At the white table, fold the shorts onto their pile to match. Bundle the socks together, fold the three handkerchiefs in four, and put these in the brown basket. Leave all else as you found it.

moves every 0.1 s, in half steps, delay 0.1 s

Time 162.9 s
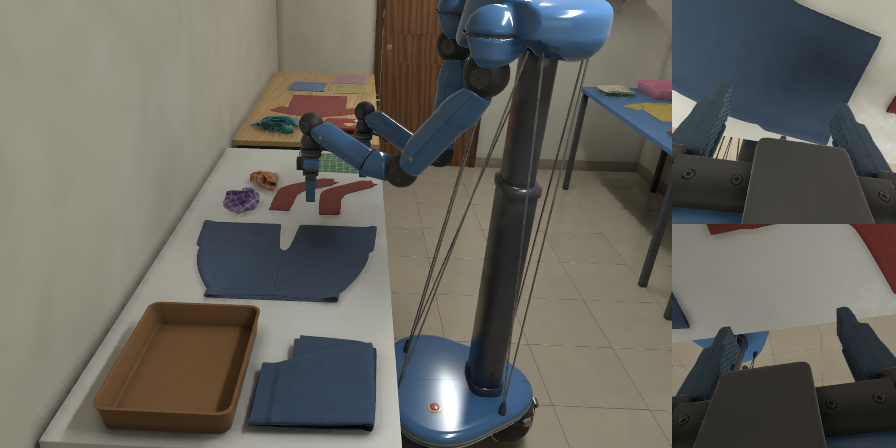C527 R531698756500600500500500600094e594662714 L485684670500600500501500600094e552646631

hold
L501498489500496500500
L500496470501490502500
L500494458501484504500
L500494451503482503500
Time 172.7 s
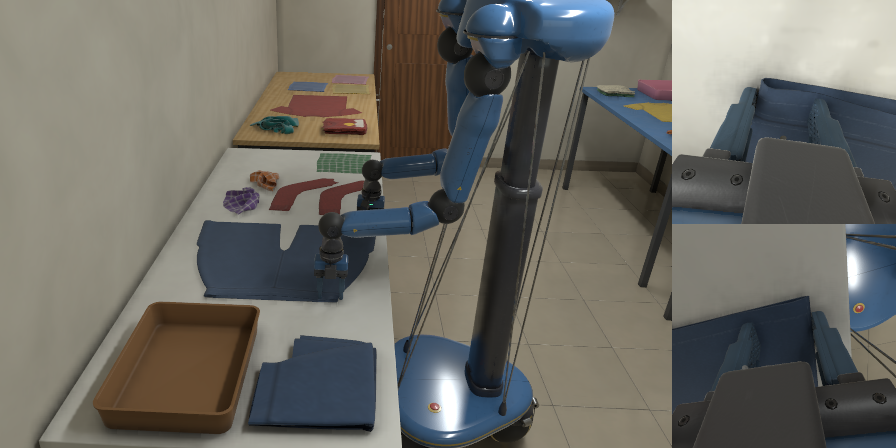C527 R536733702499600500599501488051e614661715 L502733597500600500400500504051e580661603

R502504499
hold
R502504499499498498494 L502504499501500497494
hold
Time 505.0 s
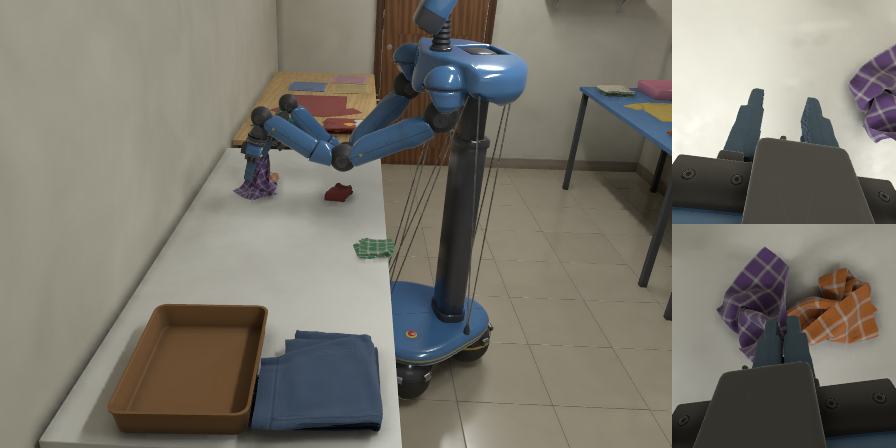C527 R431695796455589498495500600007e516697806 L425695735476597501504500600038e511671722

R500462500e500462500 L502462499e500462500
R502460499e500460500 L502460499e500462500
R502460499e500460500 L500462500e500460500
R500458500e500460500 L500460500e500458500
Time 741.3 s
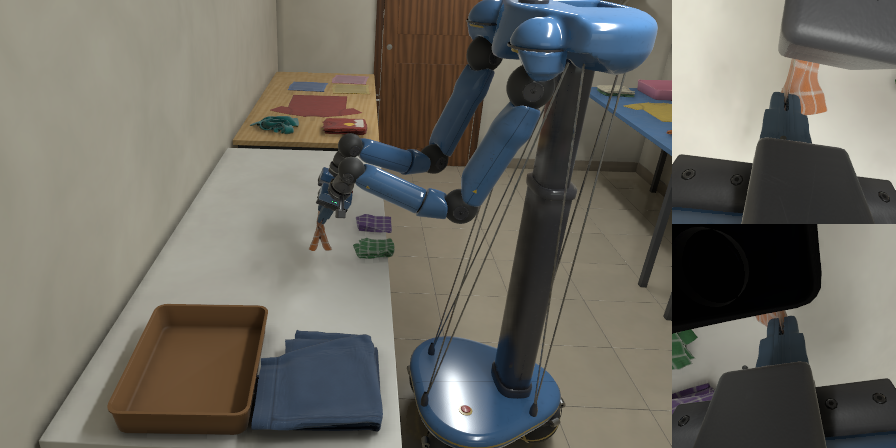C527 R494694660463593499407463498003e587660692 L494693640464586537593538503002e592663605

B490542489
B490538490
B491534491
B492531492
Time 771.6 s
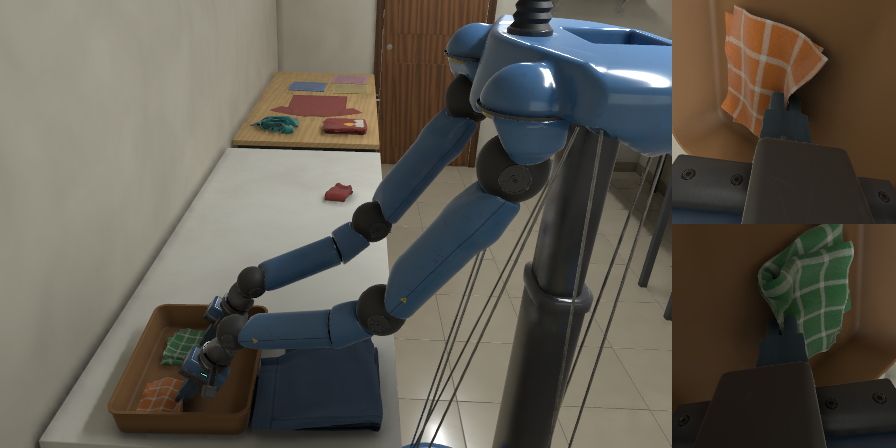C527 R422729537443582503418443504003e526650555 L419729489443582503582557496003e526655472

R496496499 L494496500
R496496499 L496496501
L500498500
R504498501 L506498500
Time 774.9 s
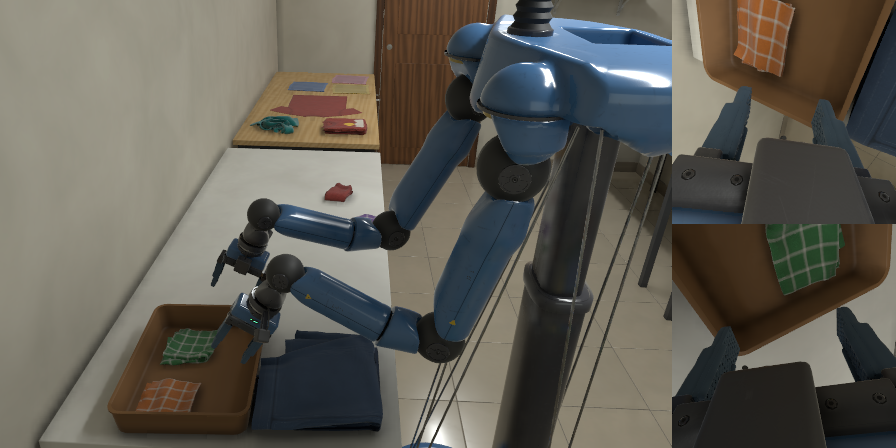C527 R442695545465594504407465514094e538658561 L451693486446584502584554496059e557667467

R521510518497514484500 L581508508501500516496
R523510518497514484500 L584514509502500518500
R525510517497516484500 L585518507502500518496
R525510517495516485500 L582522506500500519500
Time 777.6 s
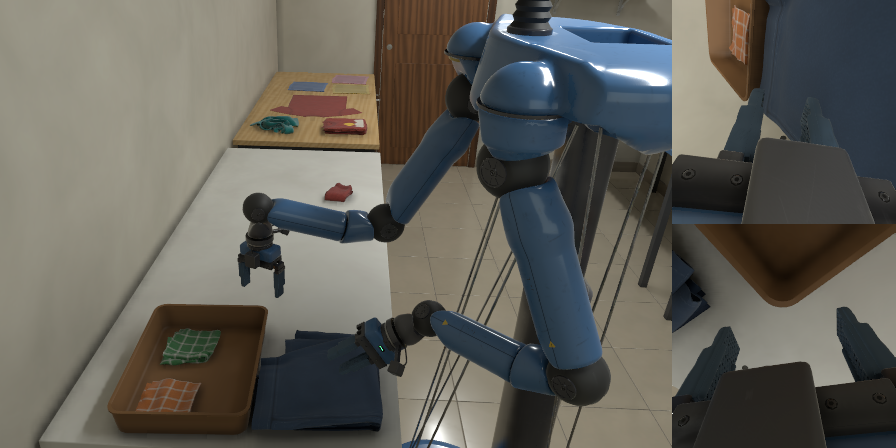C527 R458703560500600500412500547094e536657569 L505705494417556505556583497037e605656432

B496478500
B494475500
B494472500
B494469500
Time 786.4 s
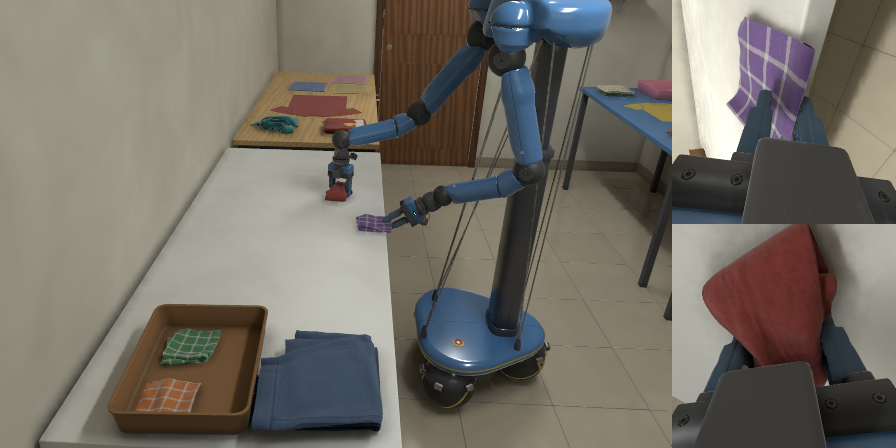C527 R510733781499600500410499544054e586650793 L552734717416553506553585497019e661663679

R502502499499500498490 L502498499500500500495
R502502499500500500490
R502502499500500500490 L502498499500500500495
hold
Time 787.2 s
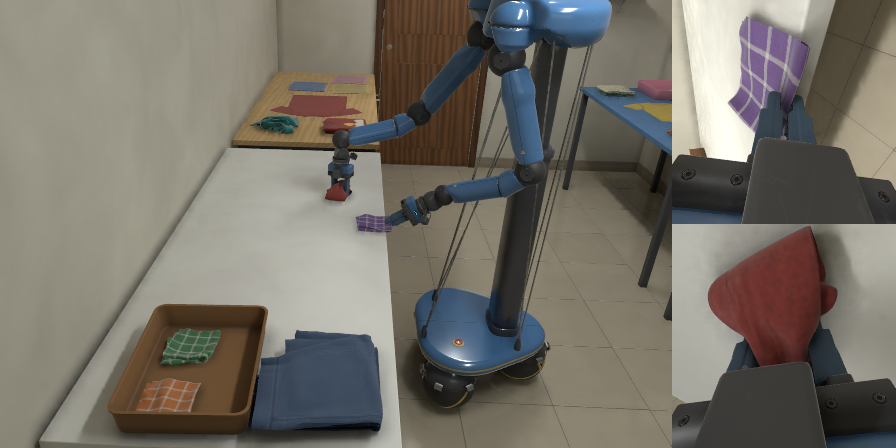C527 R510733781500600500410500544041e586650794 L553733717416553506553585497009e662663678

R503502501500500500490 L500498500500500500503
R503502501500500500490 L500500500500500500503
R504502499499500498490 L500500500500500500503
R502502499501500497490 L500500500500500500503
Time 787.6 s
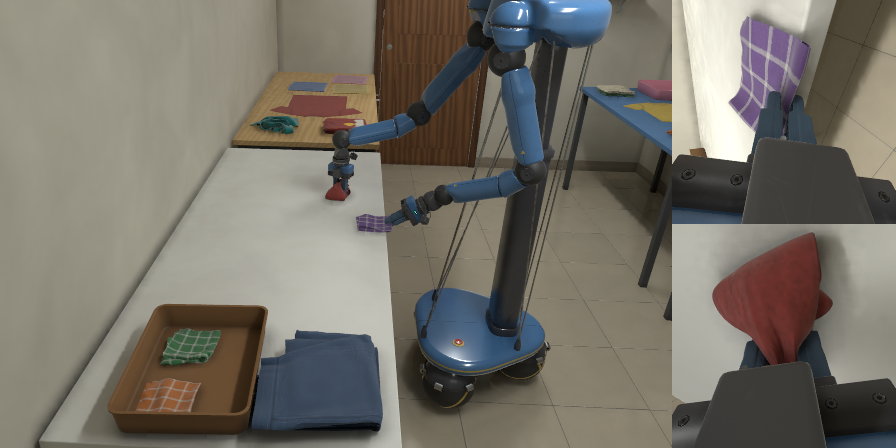C527 R510733781499600500410500544021e586651794 L553733717416553506553585497009e662663678

R502502499502498499490 L500500500500500500497
hold
hold
R503502501499500498490 L500498500500500500495
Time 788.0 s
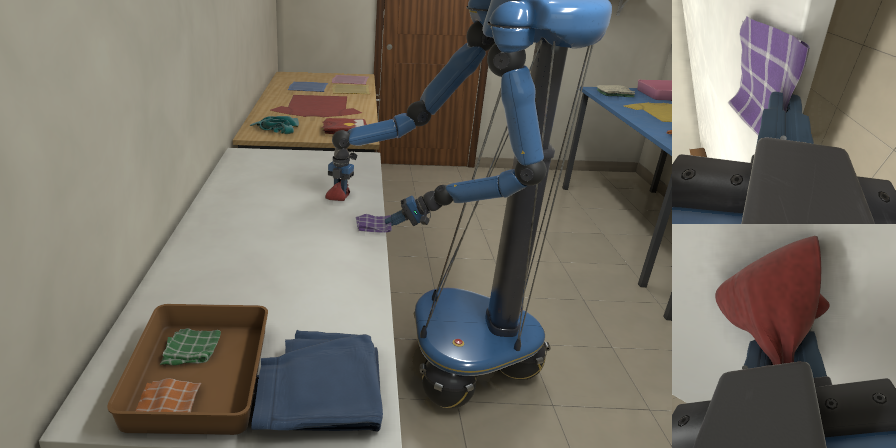C527 R510733781500600500410499543019e586650793 L553733717416553506553585497005e662663678

hold
L504502499
hold
hold
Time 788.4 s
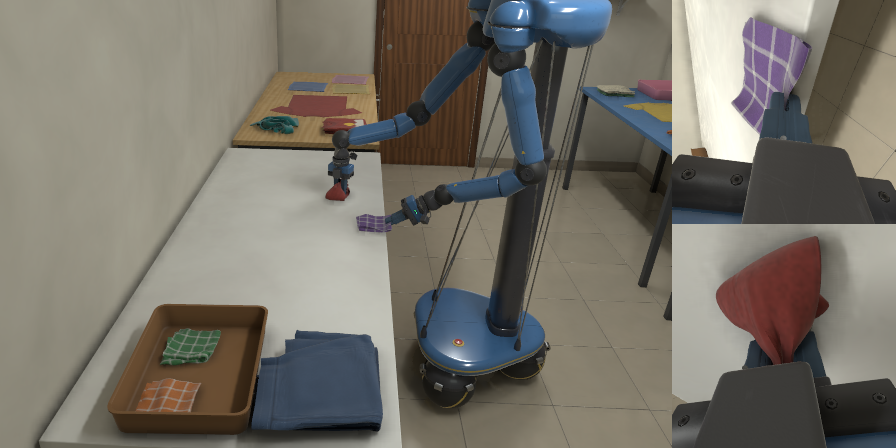C527 R510733781500600500410500543019e585650793 L553732717415553506553585497003e662663678

hold
R502496499 L491490499499500496500
R502488499 L483476500499500492500
R500482500 L477468501499500490500
R500480500 L477468501499500490500
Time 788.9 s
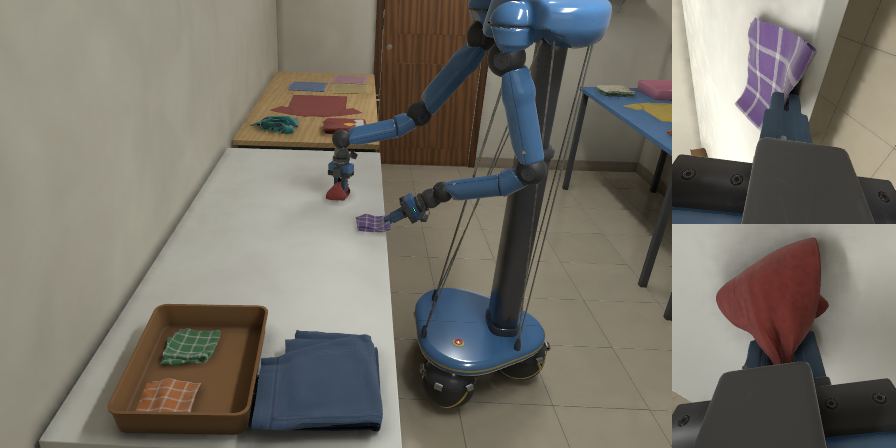C527 R511732781500600500410500543018e586651793 L551730717417555506555583497003e662663679

R500480500 L477466501499500490500
R502480499 L475464502499500492500
R500480500 L473464503499500492500
R500478500 L473464503499500490500
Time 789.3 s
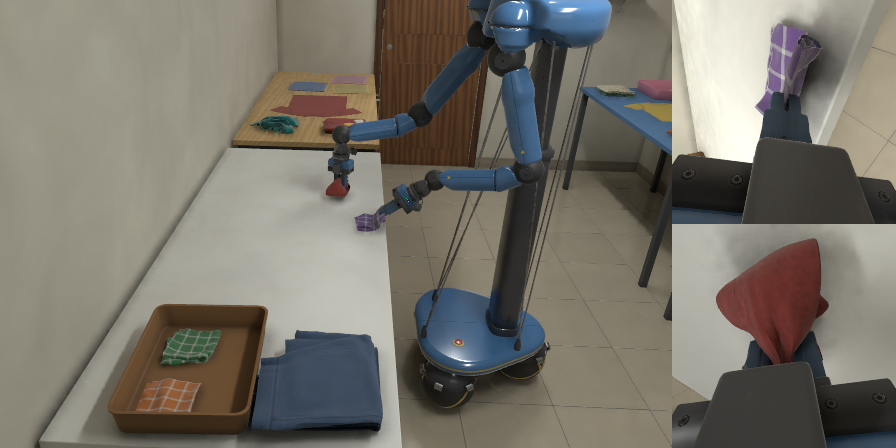C527 R511728781500600500410500543018e587652794 L546723718421561505561579496003e661664682

R500476500 L472460503499500490500
R500476500 L469458502499498490500
R497476499 L469458502501500489500
R497476499 L467456503501500489500
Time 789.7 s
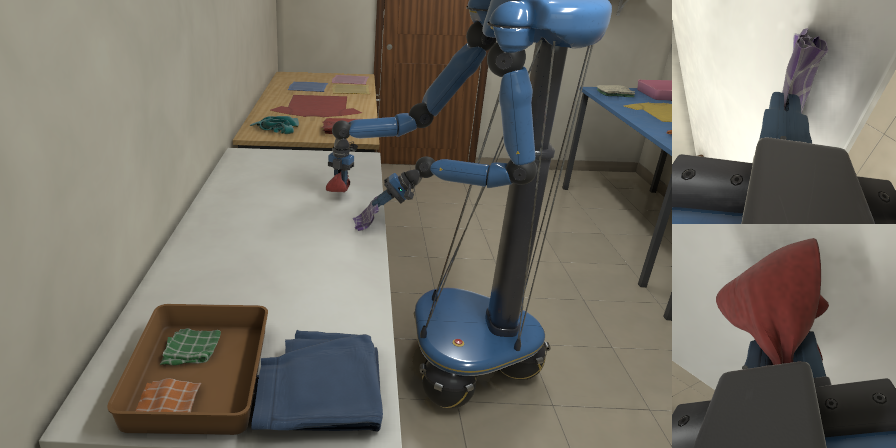C527 R511723781500600500410500543018e588652794 L539714718426567504567574496003e656665686

R497474499 L463456502498500488500
R497474497 L461456503498500488500
R495474498501496502500 L459458503499500490500
R495474498499492503500 L454458503499500492500
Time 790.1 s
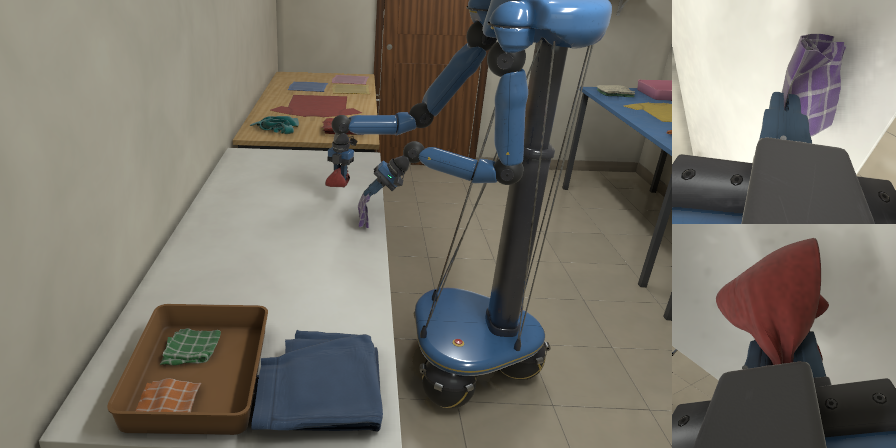C527 R510717781500600500410500543018e588652794 L531704719433574504573568495003e646668690

R495474498499490503500 L453460504501500491500
R492472496501490504500 L451462504501500489500
R492472496501490504500 L451464504499500490500
R490474495501490504500 L448466503499498492500
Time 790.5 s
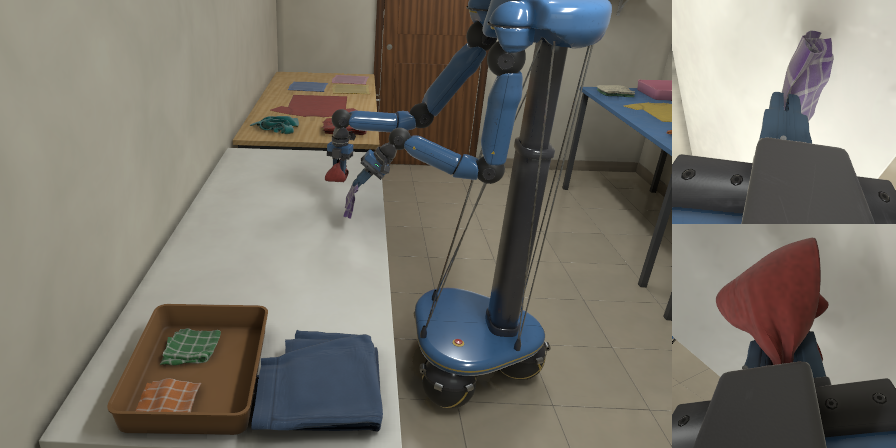C527 R508711780498600500407498537018e588652793 L521696720438578505578562495003e632669695

R490476495501488504500 L448470503499498492500
R489476493501488504500 L446474504500500494500
R489478493501490502500 L446478504499500496500
R487478494501490502500 L448480501499500496500
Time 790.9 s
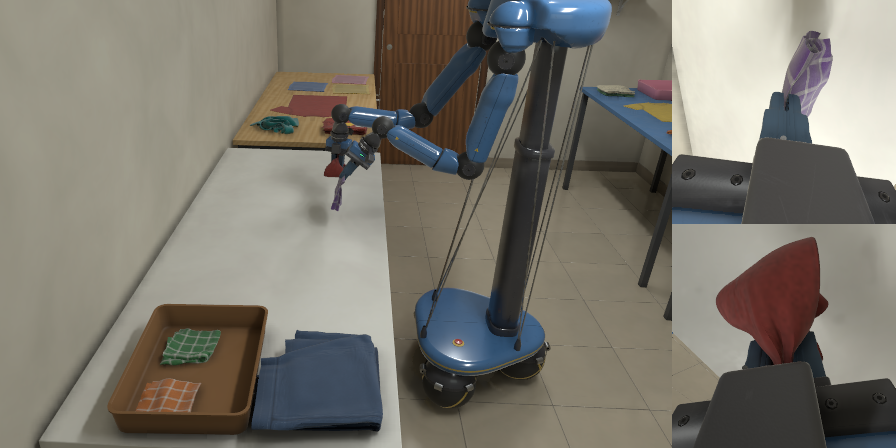C527 R506706779495600501404495529018e588652793 L509689720443582504582557495003e616667699

R489480493499488504500 L450484502
R489480493499488504500 L448486503501500497500
R489482493501490504500 L451488504501500497500
R489482493501490504500 L454490503499500496500
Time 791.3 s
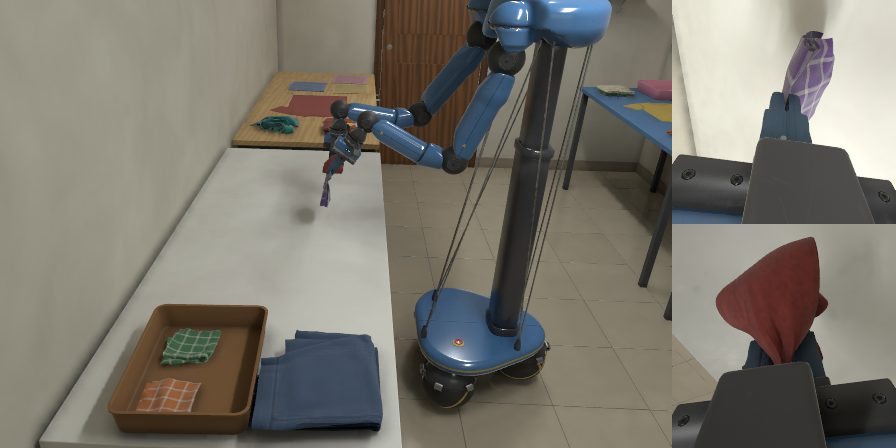C527 R503701777492600500403492521018e586651792 L497686721445583503583555495003e603663702

R491484492501488504500 L456490502
R489486491501488504500 L456490502499500498500
R489488491501490504500 L458490502501500497500
R489488491501490504500 L460490501
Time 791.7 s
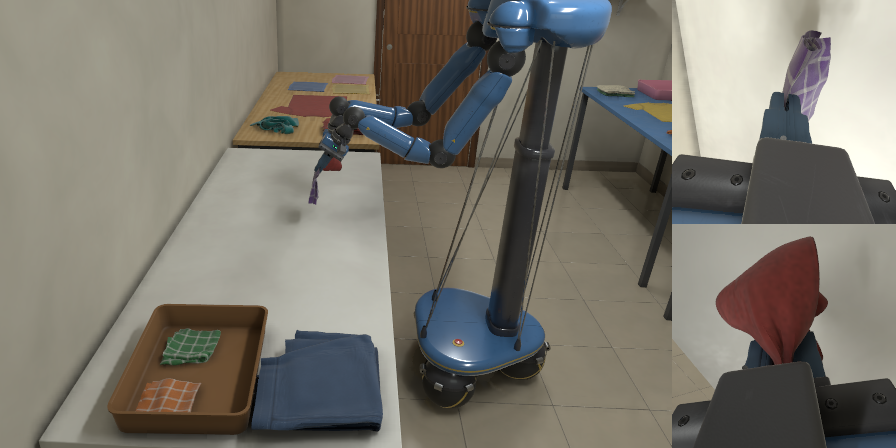C527 R501698776489599501401489513018e585649791 L487684722447585503585553495003e593658704

R489488491501490504500 L463492502499500498500
R491488492501492504500 L465492502
R494494496 L479494501
hold
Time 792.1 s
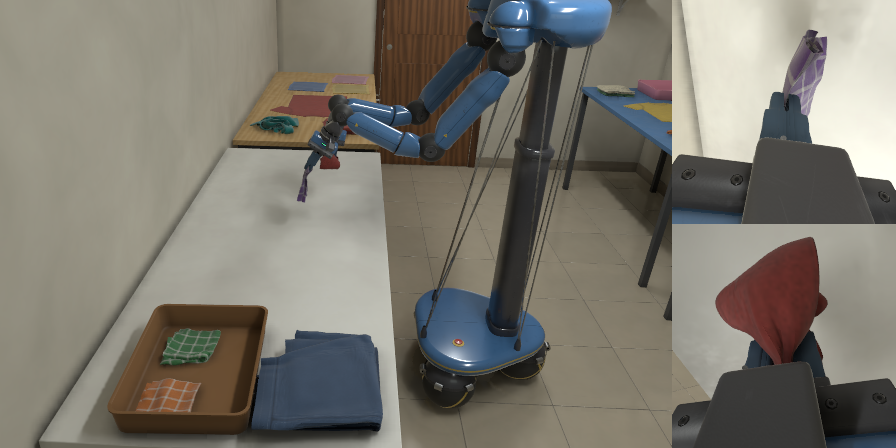C527 R499696774487599501401487507018e584648790 L478682722448586503585552495003e584653705

hold
hold
hold
hold
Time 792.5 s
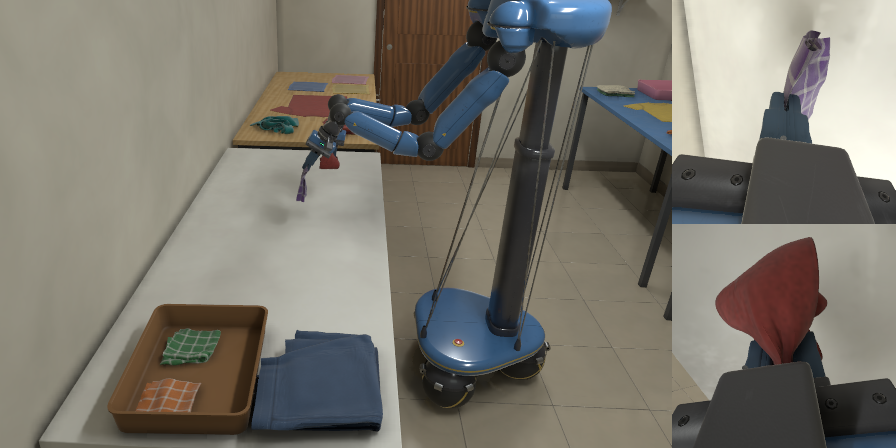C527 R498695773486599501401486506018e583648790 L478682722448586503585552495003e583653705

hold
hold
hold
hold
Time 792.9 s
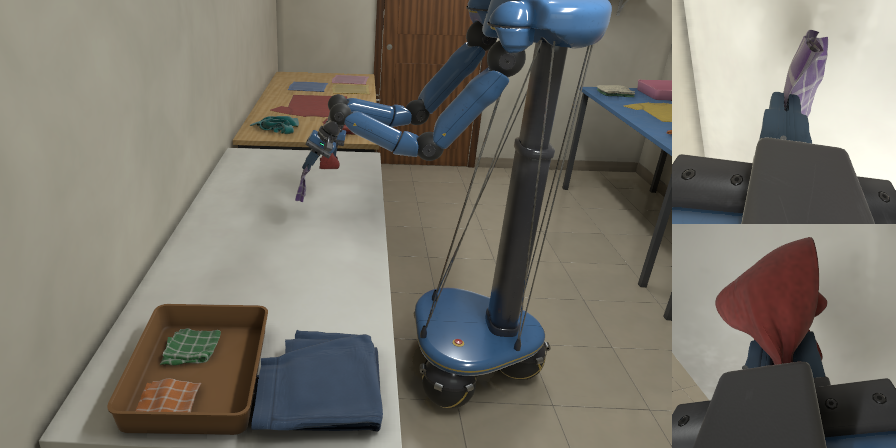C527 R498695774486599501401486506018e583648790 L477682722448586503585552495003e584653705

hold
hold
R500498500
hold
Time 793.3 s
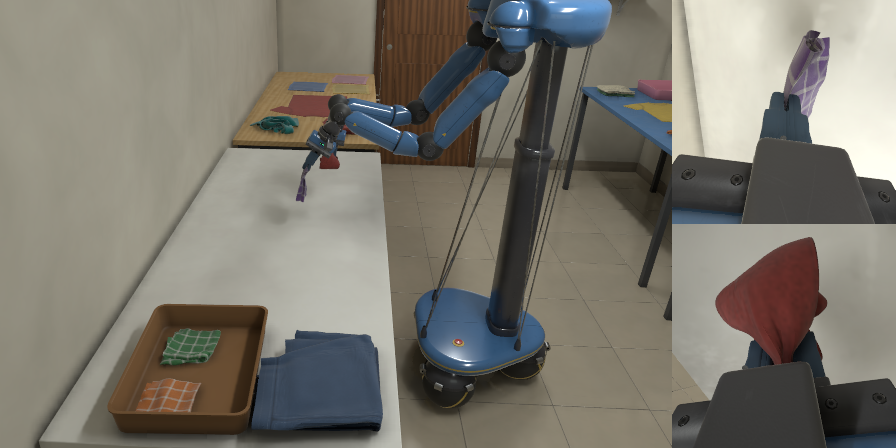C527 R498695774486599501401486506018e583648790 L478682722448586503585552495003e584653705

hold
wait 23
B500501500
B500503500
B501504500
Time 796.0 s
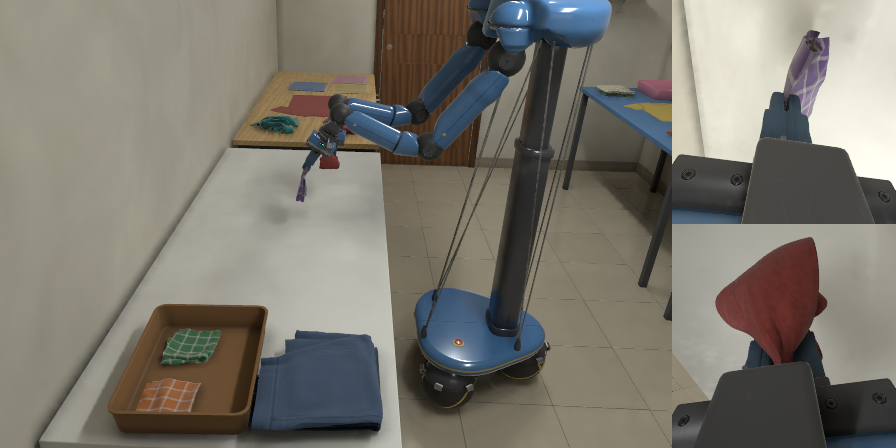C527 R498695773486599501401486506018e583648790 L478682722448586503585552495003e583653705

B501505500
B501506500
B501507500
B502507500
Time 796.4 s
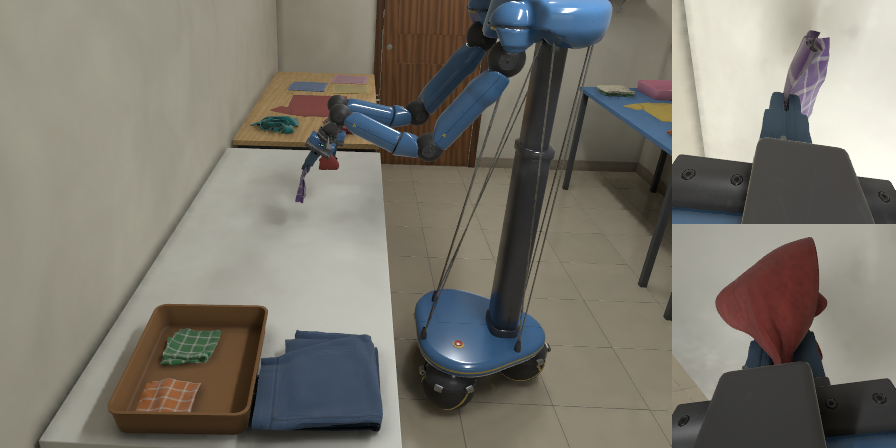C527 R498695771486599501401486506018e583648788 L477682719448586503585552495003e583653703

B502508500
B502509500
B502510500
B502510500
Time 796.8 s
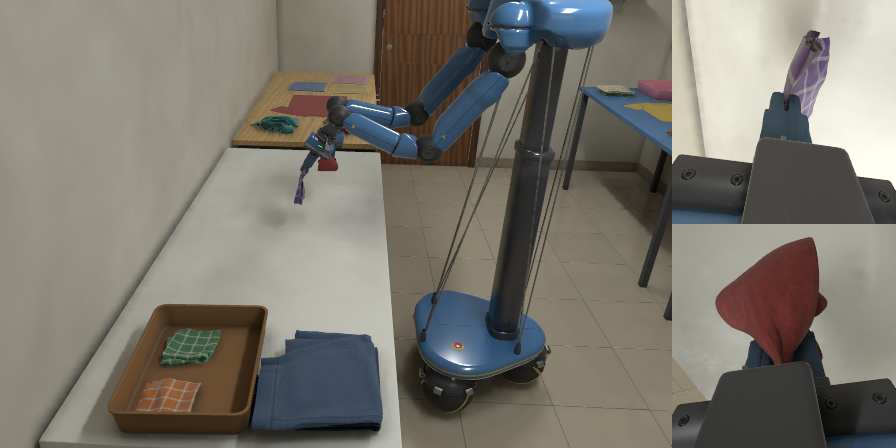C527 R496695767486599501401486506018e582648784 L476682716448586503585552495003e582653699

B502510500
B501510500
B501510500
B502510500
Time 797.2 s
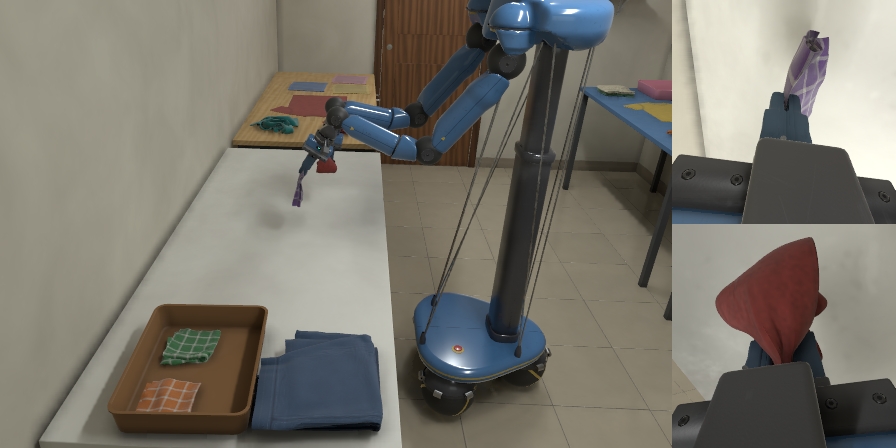C527 R495695763487599501401486506018e581648780 L475682711448586503585552495003e581653695

B502509500
B502509500
B502509500
B502508500
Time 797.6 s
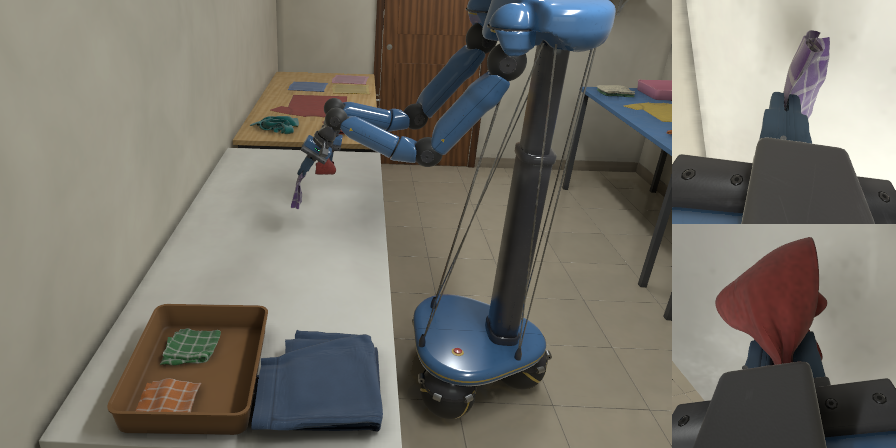C527 R494695759486599501401486506018e580648776 L474682707448586503585552495003e580653690

B501507500
B501507500
B501506500
B501504500
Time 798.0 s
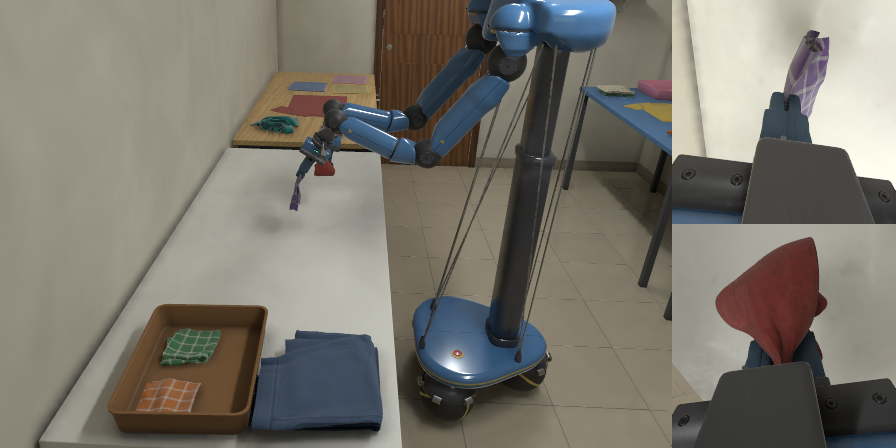C527 R494695755486599501401486506018e579648772 L473682704448586503585552495003e579653687

B501503500
hold
B500501500
hold
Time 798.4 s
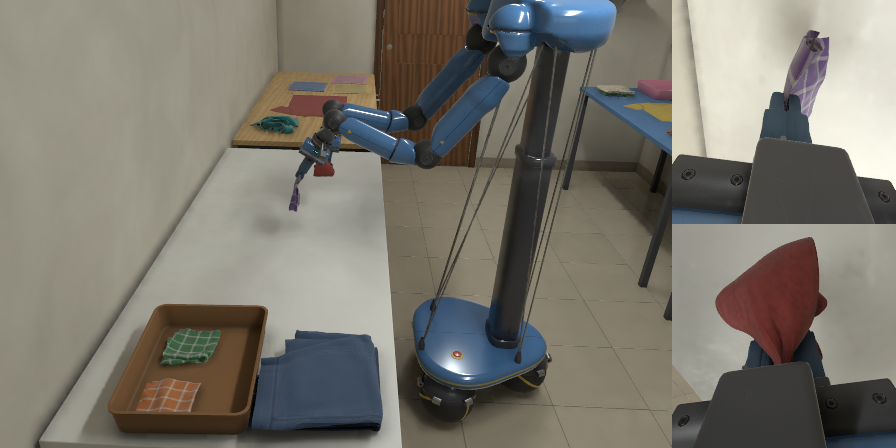C527 R493695754487599501401486506018e579648771 L473682703448586503585552495003e579653686

B500502500
B501503500
B501504500
B501504500
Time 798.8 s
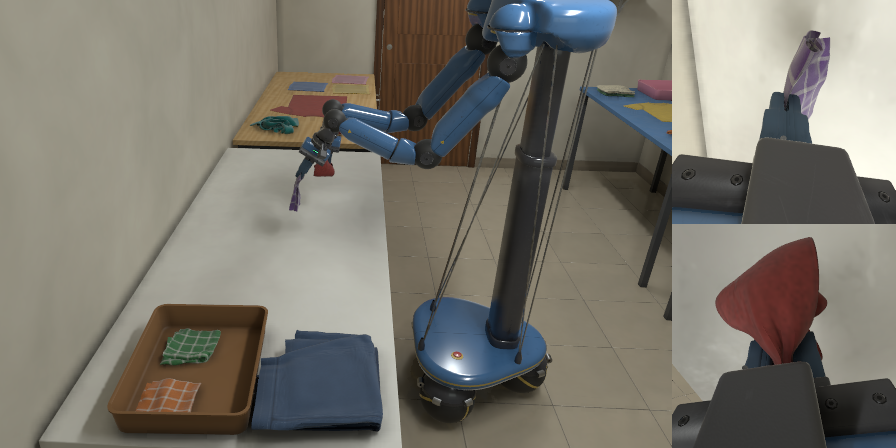C527 R493695754486599501401486506018e578648770 L473682702448585503585552495003e578653685

B501506500
B501507500
B501508499
B502508500
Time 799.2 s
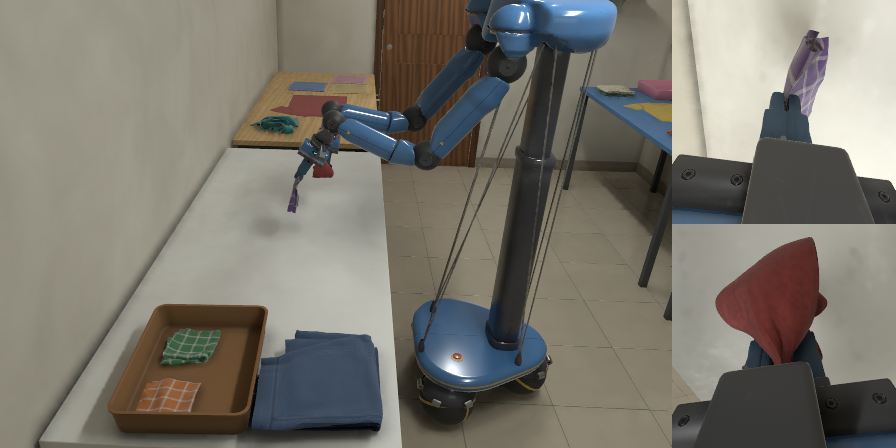C527 R492695751487599501401486506018e578648768 L472682699448586503585552495003e578653682

B502509500
B502509500
B502509500
B502510500
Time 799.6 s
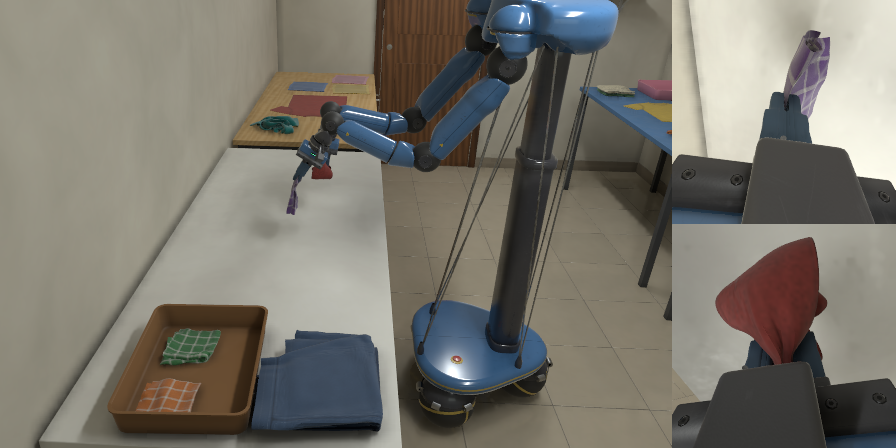C527 R491695747486599501401486506018e577648764 L471682695448586503585552495003e577653679

B502510500
B502510500
B502510500
B501510500
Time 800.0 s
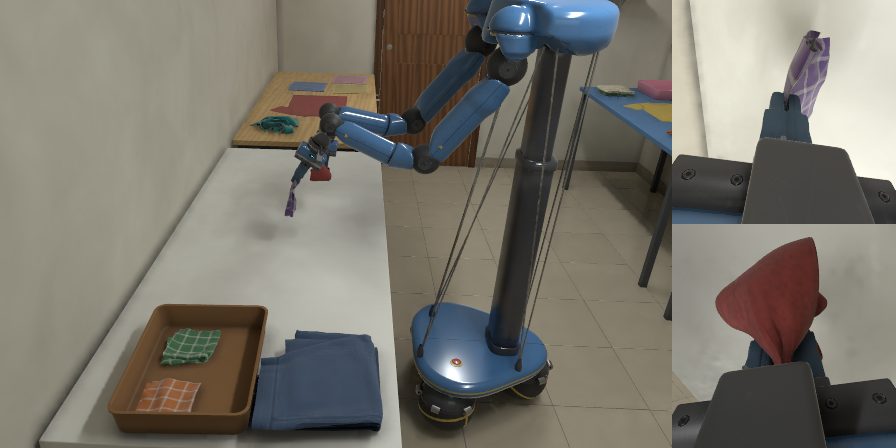C527 R490695743486599501401486506018e576648760 L470682691448586503585552495003e576653674

B501510500
B502509500
B502508500
B501507500
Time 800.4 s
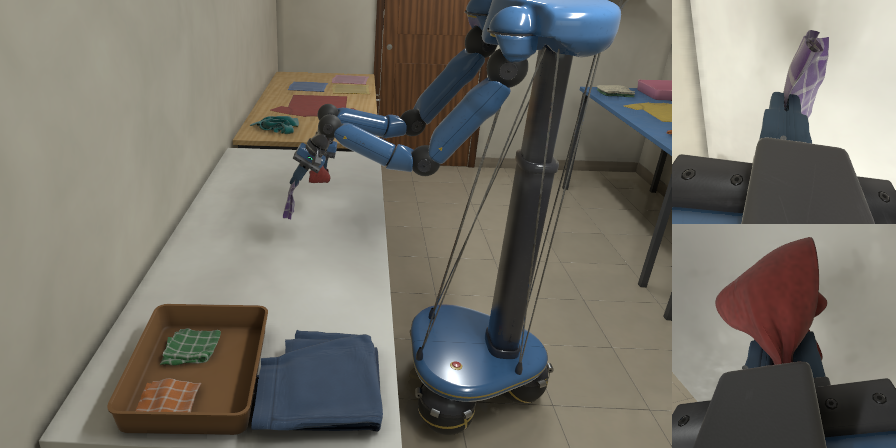C527 R489695738486599501401486506018e575648755 L469682687448586503585552495003e575653670

B501506500
B501505500
B501505500
B501504500
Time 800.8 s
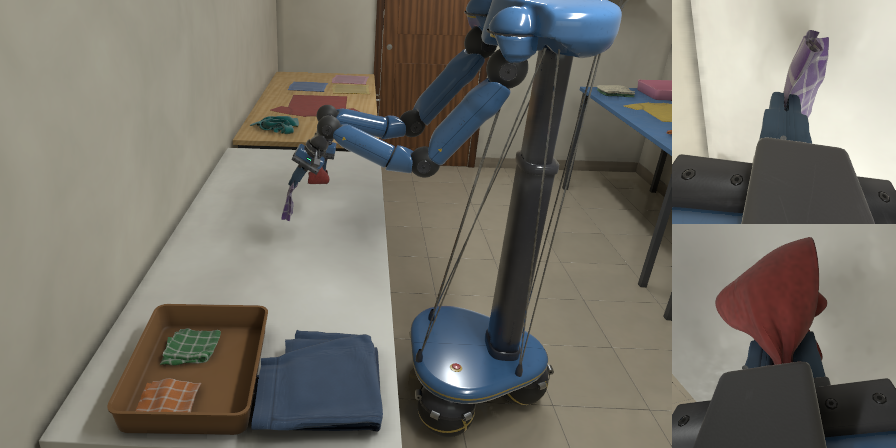C527 R489695736486599501401486506018e574648753 L468682684448586503585552495003e574653667

hold
B500501500
hold
B500502500
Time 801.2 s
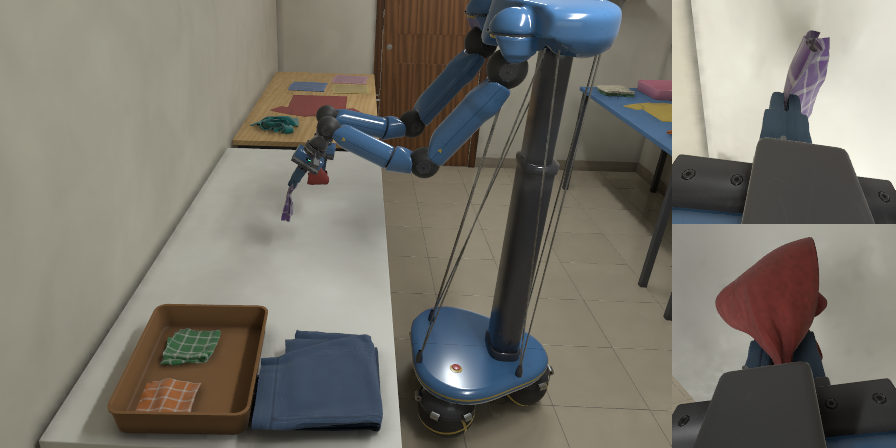C527 R488695735487599501401486506018e574648751 L468682683448586503585552495003e574653666

B501503500
B501504500
B501505500
B501507500
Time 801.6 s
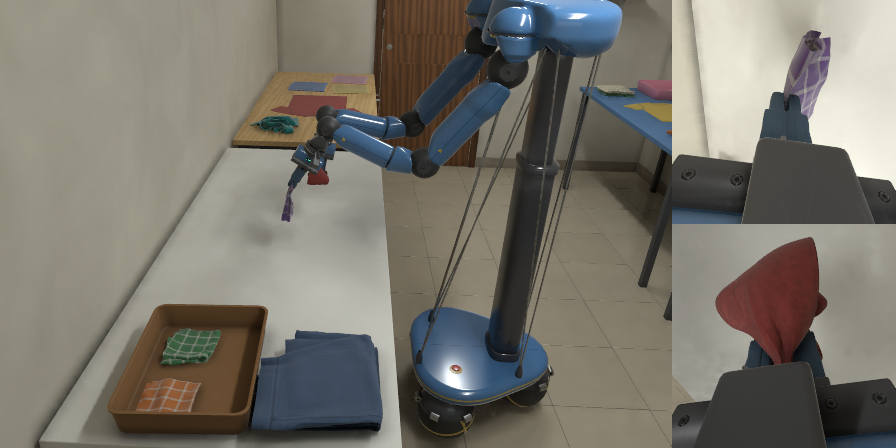C527 R488695734486599501401486506018e573648750 L468682682448586503585552495003e573653665

B502508500
B502509500
B502509500
B502509499
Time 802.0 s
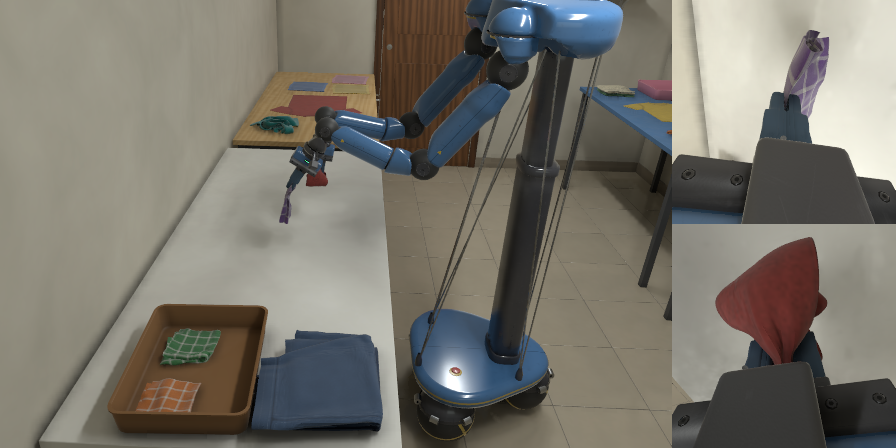C527 R487695730486599501401486506018e573648747 L467682678448586503585552495003e573653662

B502510500
B501510500
B501510500
B502509500
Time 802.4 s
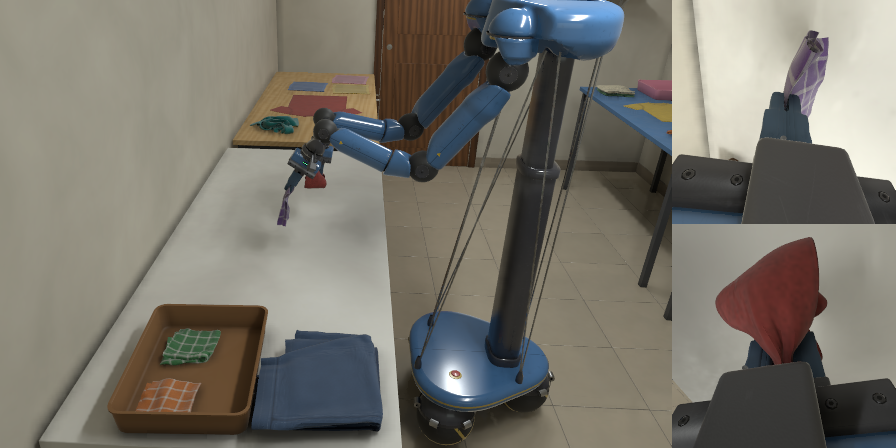C527 R486695726487599501401487507018e572648743 L465682674448586503585552495003e572653658

B502509500
B502508500
B501508500
B501506500
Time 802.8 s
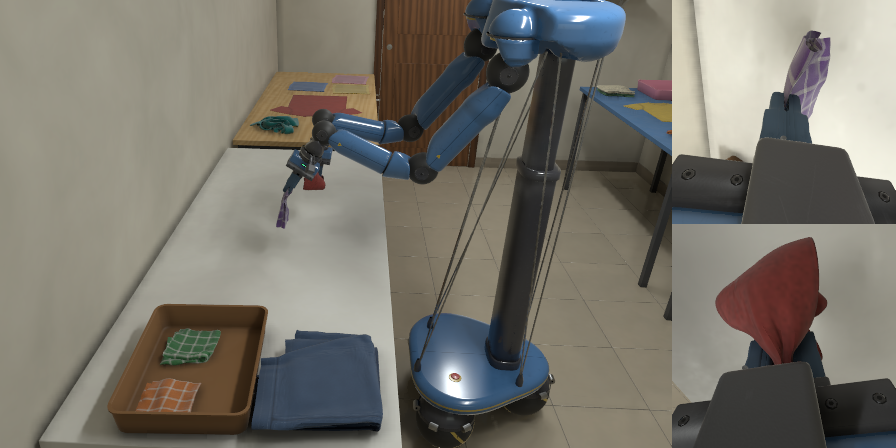C527 R485695722486599501401486507018e571648739 L464682670448586503585552495003e571653654

B501505500
B501504500
hold
B500501500
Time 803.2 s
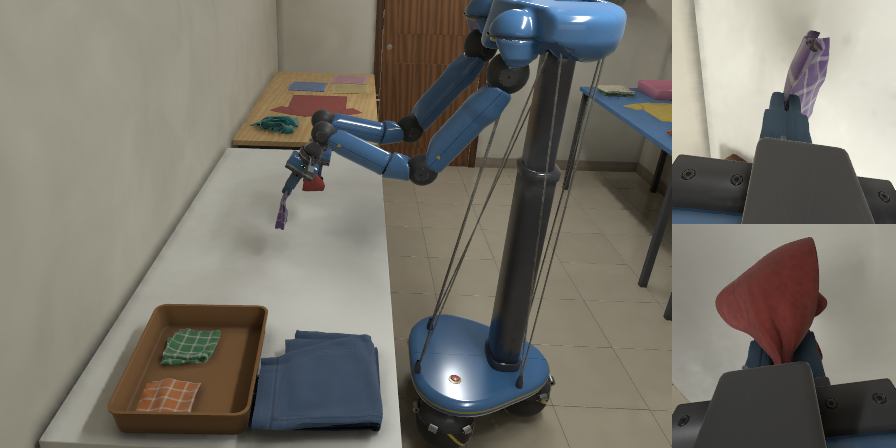C527 R485695720486599501401486507018e570648736 L464682668448586503585552495003e570653651

hold
B501502500
B501503500
B501504500
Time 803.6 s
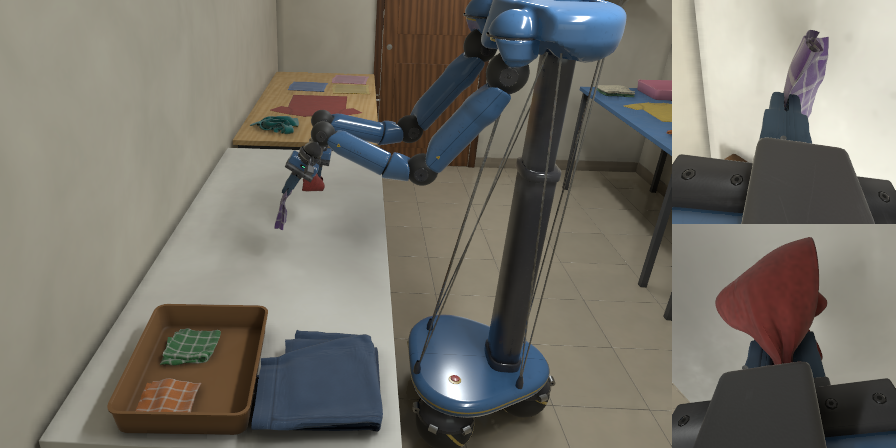C527 R485695720486599501401486507018e570648736 L464682668448586503585552495003e570653651

B501505500
B501506500
B501507500
B501508500
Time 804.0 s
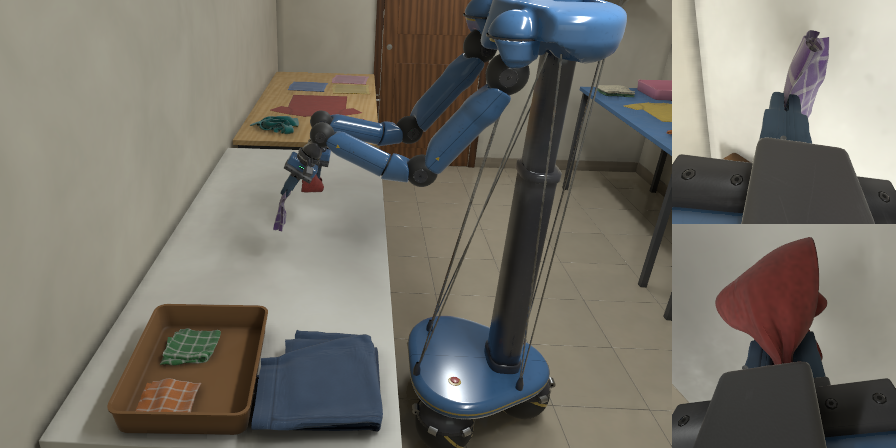C527 R484695717486599501401486507018e569648734 L463682666448586503585552495003e569653649

B502509500
B502509500
B502510500
B502510500
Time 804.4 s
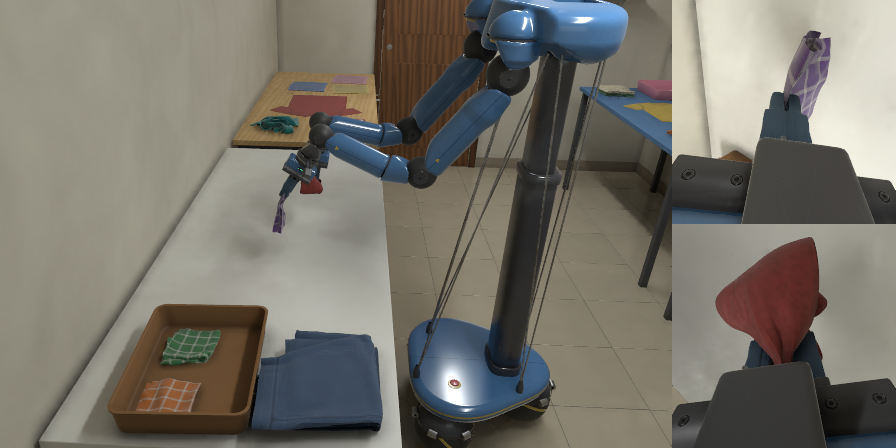C527 R483695713486599501401486507018e568648730 L462682662448586503585552495003e568653645

B502510500
B502510500
B502510499
B502510499
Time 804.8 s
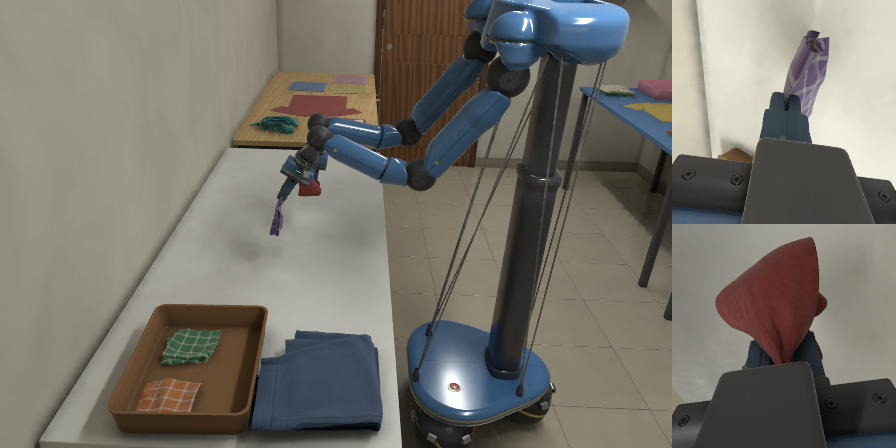C527 R482695709486599501401486507018e567648726 L461682657448586503585552495003e567653640

B501509500
B501508501
B502508500
B502507500
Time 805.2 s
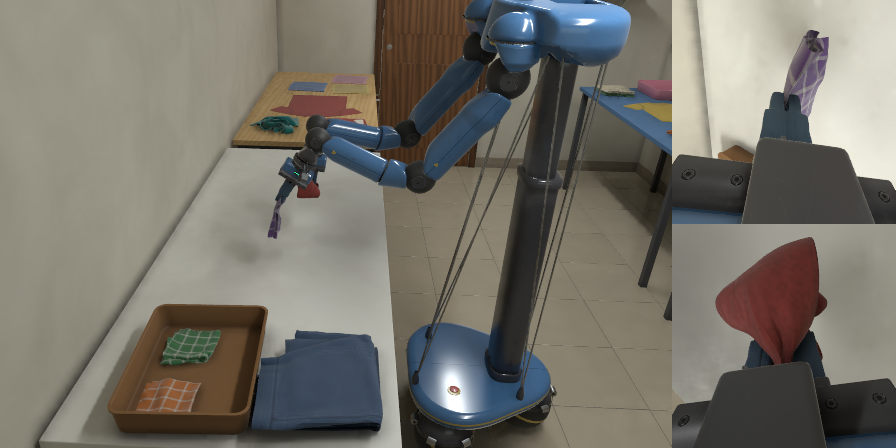C527 R481695705486599501401486507018e566648722 L460682653448586503585552495003e566653636

B501506500
B501505500
B501504500
hold
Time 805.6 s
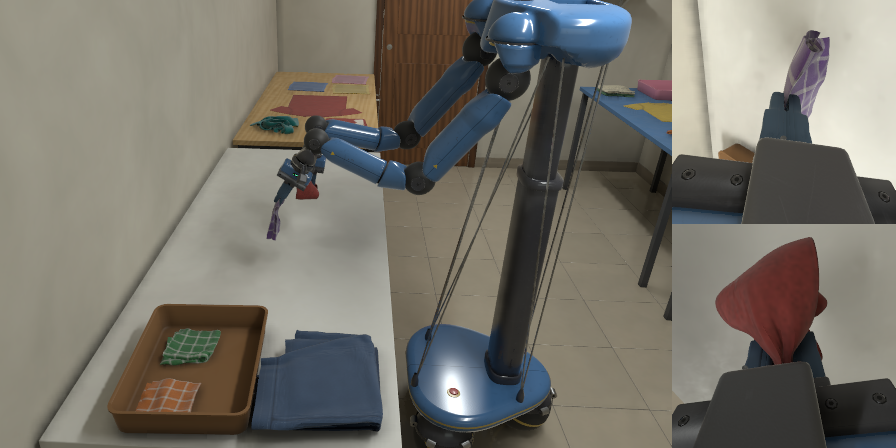C527 R480695702486599501401486507018e565648719 L459682651448586503585552495003e565653634

B500501500
L501498502
B500501500
B500502500
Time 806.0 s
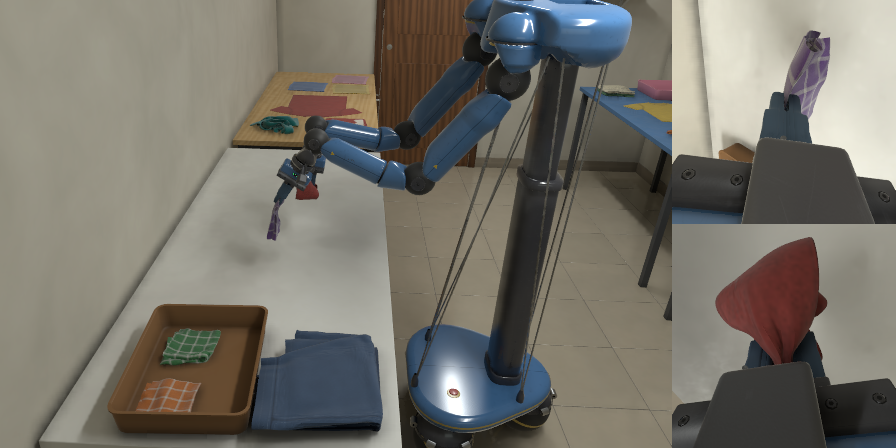C527 R480695702486599501401486507018e565648718 L459682650448586503585552495003e565653633

B501504500
B501505500
B501506500
B501507500
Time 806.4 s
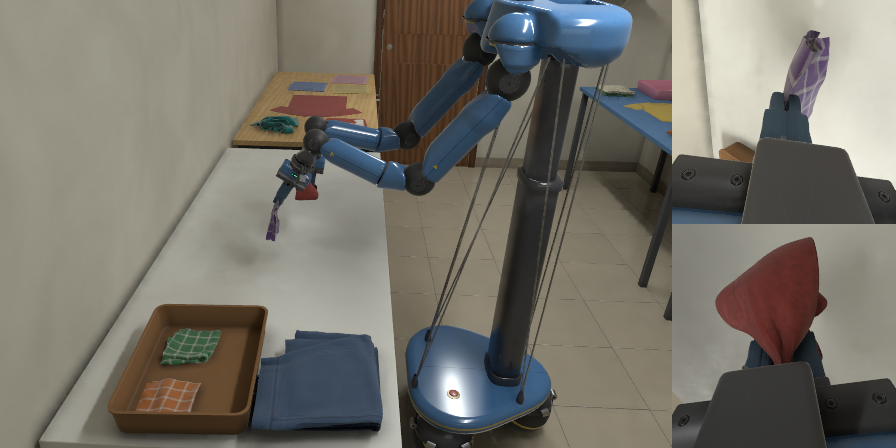C527 R480695700486599501401486507018e565648717 L459682649448586503585552495003e565653632

B502507500
B502508500
B501509500
B501509500
